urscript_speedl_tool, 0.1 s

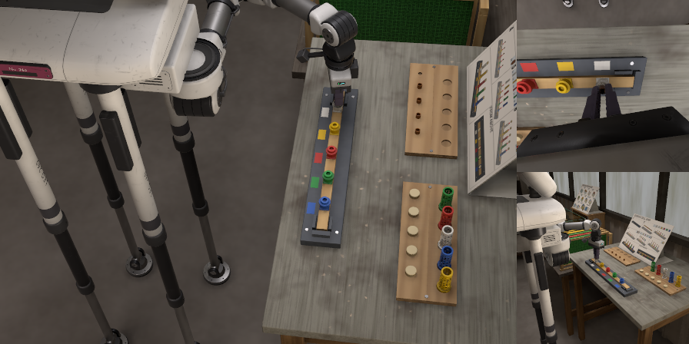R 99 1398 1336, 0 100 0, -4 0 100, 11. Base. Camera 2352, -6 78 62, 100 7 0

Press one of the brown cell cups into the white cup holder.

speedl(in_tool([0.000, 0.000, 0.021, 0.00, 0.00, 0.00]), a=5)
rq_move(255)
set_base([0.000, 0.000, 0.00])
